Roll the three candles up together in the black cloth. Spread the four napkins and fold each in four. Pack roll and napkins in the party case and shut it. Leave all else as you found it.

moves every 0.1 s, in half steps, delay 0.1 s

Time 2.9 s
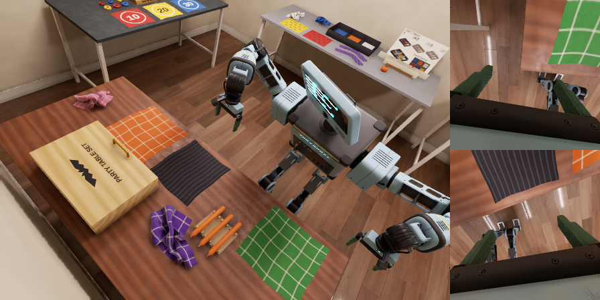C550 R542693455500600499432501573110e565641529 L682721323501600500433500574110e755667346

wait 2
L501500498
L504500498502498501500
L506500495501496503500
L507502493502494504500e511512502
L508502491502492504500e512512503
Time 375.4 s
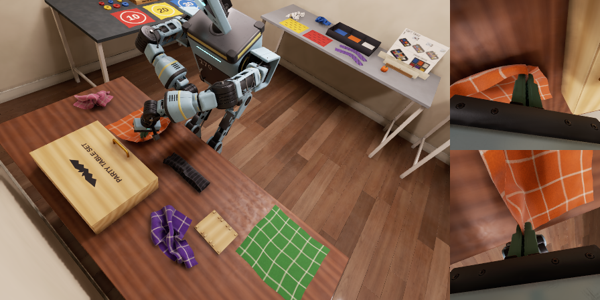C550 R480734492472595513429470564002e441652532 L447734452474595515409481463001e532653453

R521526480e525514485 L521526480e510508492
R522526481498500499500 L522528481499498497500
R522526481497500498500 L522526481
R522526481 L522526481497500498500
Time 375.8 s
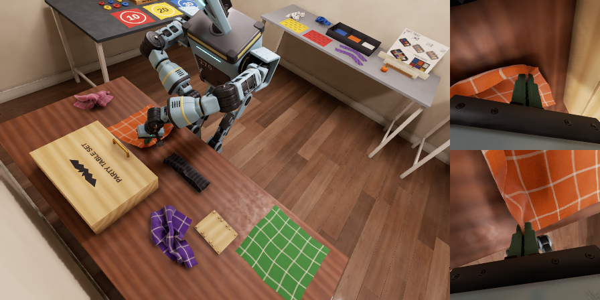C550 R486741487473595512428472564002e447658528 L452740447475596515409482462001e535656451

R523524480497500498500 L523524480497500498500
R520520482 L521520483
R517518485 L517516485499500497500
R512512489498500499500 L512512489
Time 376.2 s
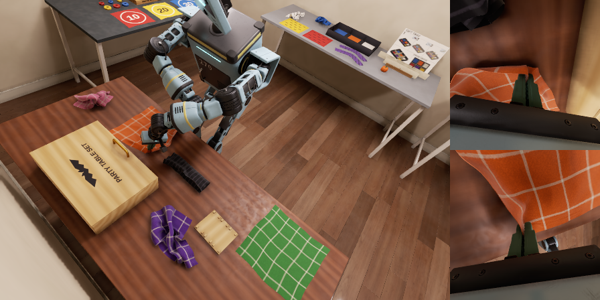C550 R490745483474596511428473564002e452662526 L456745444476596513409483462001e538658450

R509508494 L507508493498500499500
Re500510500
L500502500
R498500499 L500500500
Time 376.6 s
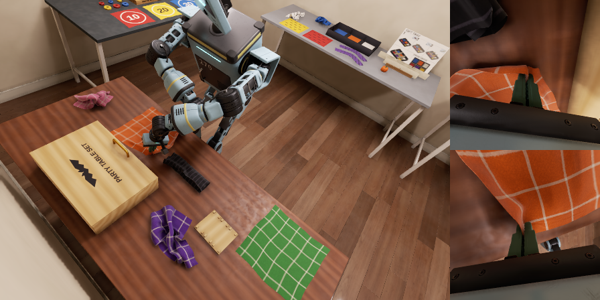C550 R491746483474596510428474564002e453664526 L457746443477596513409483463001e538658449

hold
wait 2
R502500501
R504500501
R508500498499498497500 L501498498
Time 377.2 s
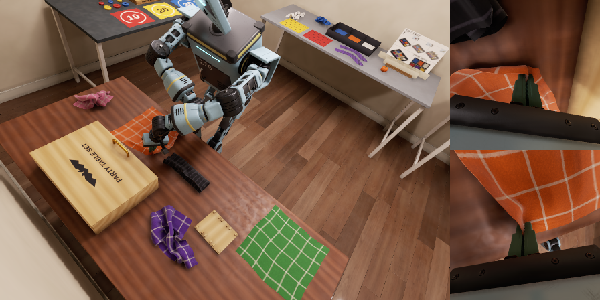C550 R491746483474596510428474564002e453664526 L457746443477596513409483463001e538658449

R508500498 L501498498499500497500
R513500499 L501496498
R516500498498500499500e503514499 L501496498
R516500498498500496500e496520502 L502496497498500499500
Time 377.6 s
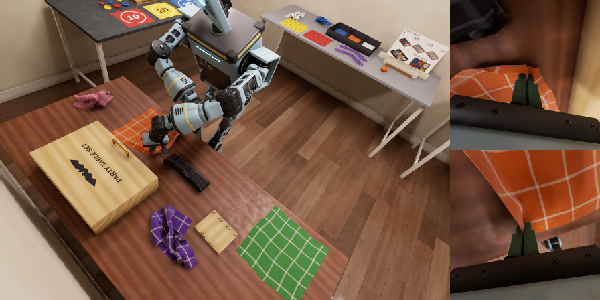C550 R494746482476596510427475564002e454665525 L458745442478597512409484463001e538658449

R516500498e499518502 L502498497
R513500499 L501496498498498499500e501502498
R513500499498500499500 L501498498499498497500e506506499
R508500498 L501498498
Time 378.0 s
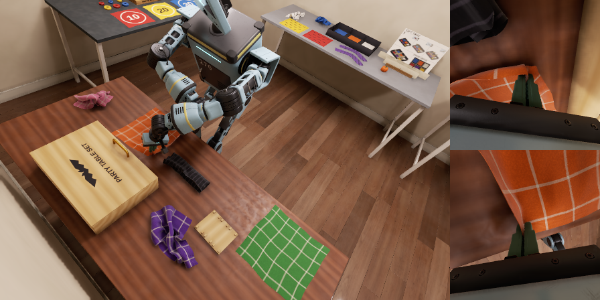C550 R496746482477597509427477564002e454668526 L458745442479597511409484463001e538658449

R506500499
hold
hold
hold
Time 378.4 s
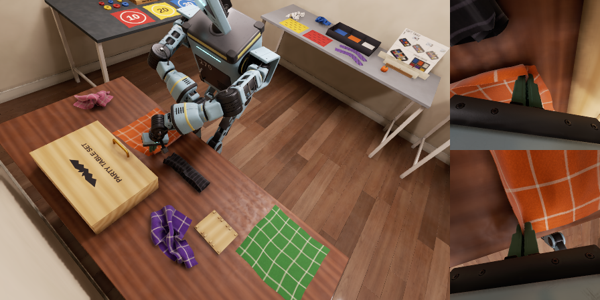C550 R498746482478597508427478564002e454668525 L458745442480597511409485462001e538658449

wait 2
Re495522504
R502500501e489544509
Re490554510
R502502501500498500500e494554513
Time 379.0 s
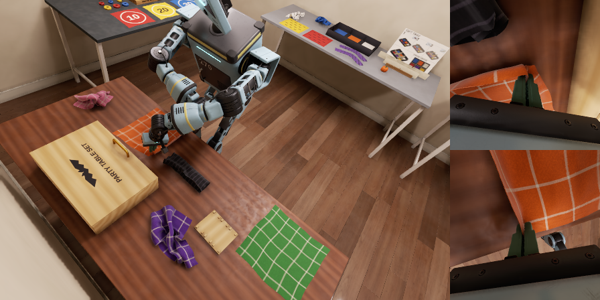C550 R498746482478597508427478564002e453672526 L458745442480597511409485462001e538658449

Re497550512
R500502500500500500500
hold
hold
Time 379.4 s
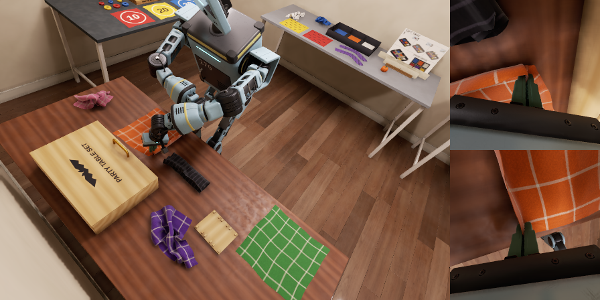C550 R498746482478597508426478564002e452682528 L458745442480597511409485462001e538659449

hold
hold
B494504500
B482511499
B472518498
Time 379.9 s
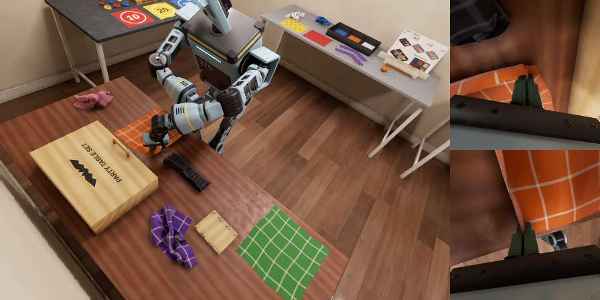C550 R499747482478597508426478564002e453682529 L459745442480597511408486462001e539658449

L508494503499500502500 B469520498
B476516499
hold
L492506497
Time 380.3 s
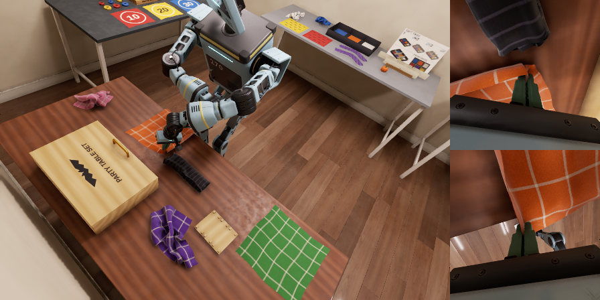C550 R513746487477597508427478564002e466682533 L473744447479597511409484463001e552658453

hold
hold
hold
hold
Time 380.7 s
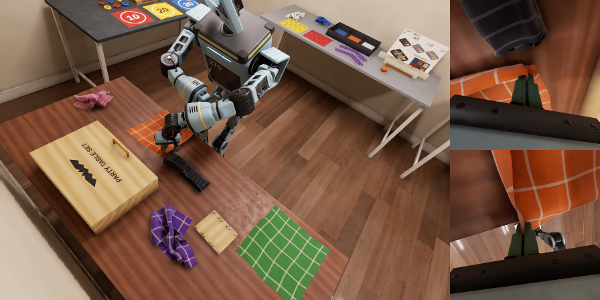C550 R511746486478597508427478564002e466682533 L472744446480597511408485463001e552658453

R500500500
hold
hold
hold
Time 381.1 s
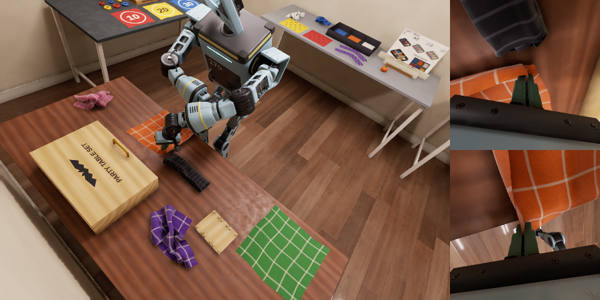C550 R512746486478597508427478564002e466682533 L472744446480597511408485463001e552658453

hold
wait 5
R499498502 L499498502
R495494504498500499500 L496494502498502499500
R493486507498500496500 L494488505495504497500
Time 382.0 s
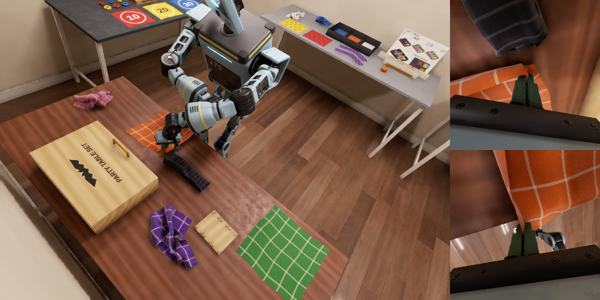C550 R511746487478597508427478564002e466682533 L472744446480597511408485463001e552658453

R490482510496500495500 L491484506495504494500
R489478512495500494500 L490480508495504494500
R485474514495498494500 L489478509495506494500
R486472517495498494500 L488476511493506493500
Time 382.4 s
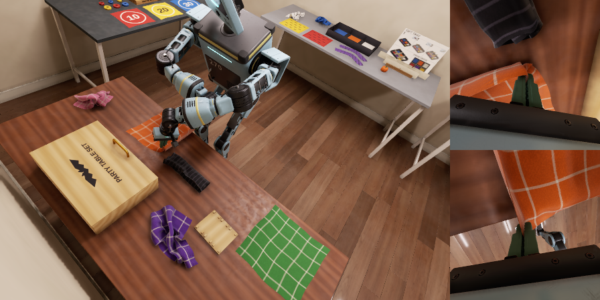C550 R509742489482598504426483565002e461680535 L470740448484598508407487467001e549656455

R486472517495500494500 L486476510493506493500
R486472517496500492500 L485474512492506494500
R484472516494500491500 L486476510490506493500
R484476516492498490500 L485478512490506490500
